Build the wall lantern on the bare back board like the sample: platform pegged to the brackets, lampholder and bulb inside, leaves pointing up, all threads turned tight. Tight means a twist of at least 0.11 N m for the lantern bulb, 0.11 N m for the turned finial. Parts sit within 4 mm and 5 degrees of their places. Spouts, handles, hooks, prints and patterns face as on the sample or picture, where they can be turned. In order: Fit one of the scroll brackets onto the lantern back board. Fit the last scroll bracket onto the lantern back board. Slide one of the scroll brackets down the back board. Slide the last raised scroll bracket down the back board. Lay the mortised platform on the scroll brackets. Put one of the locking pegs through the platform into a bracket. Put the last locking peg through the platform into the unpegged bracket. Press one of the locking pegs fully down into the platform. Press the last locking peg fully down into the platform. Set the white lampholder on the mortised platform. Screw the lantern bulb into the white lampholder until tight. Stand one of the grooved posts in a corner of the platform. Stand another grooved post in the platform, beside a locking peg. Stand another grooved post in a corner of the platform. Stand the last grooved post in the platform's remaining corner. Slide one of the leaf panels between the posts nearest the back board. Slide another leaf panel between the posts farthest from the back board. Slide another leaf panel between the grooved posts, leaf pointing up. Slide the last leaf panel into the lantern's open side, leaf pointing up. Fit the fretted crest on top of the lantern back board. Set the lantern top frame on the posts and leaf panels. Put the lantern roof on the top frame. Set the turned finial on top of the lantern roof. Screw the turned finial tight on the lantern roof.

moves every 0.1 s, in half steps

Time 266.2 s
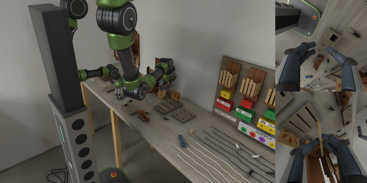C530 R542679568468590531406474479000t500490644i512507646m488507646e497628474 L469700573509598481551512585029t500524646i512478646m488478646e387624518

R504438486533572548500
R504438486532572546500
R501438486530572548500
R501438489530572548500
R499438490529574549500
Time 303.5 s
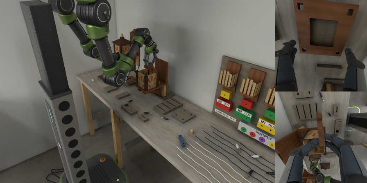C530 R522638586499600500421499439007t500489644i512513646m488513646e467628514 L482715680500600500580501560126t500575645i512427647m488426647e415622612

R572434636
R574446639501498502500
R575460643
R577474642t500525486i500477488m500474487
R571492632
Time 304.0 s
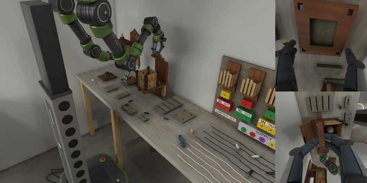C530 R535629610498600499421498439007t500489644i512513646m488513646e482614539 L482715680500600500580501560126t500575645i512427647m488426647e415622611

R561506614
R542522580
R523530549
R510528521
hold
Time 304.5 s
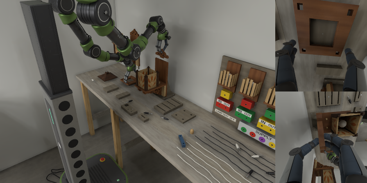C530 R545631629498600499421498439007t500489644i512513646m488513646e488604549 L482715680500600500580501560126t500575645i512427647m488426647e415622611

R502508499
hold
hold
hold
hold
hold
